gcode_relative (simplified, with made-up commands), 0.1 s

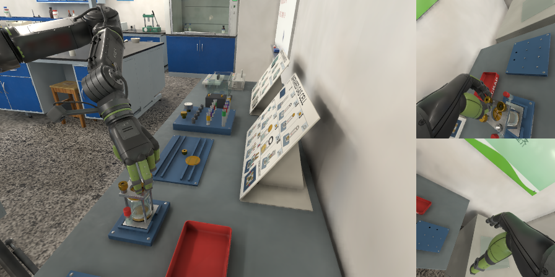R 502 -148 423, 0 0 -100, 100 0 0, 96, tips 15 -12 123, 21 106 124, 4 106 125, -13 107 122, -28 104 102. L 482 245 135, 11 6 -99, -89 45 -8, 10, tips 14 -36 124, 24 -61 125, 7 -61 125, -11 -43 56, -22 -42 51. Base. Camera 787 -55 467, -38 79 -48, 90 44 1

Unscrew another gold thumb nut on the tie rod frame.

T1 G91 G1 X-0.4 Y-0.2 Z0.1
T2 G91 G1 X0.0 Y0.0 Z0.0 A0.4 B-0.1 C8.2 S0.0
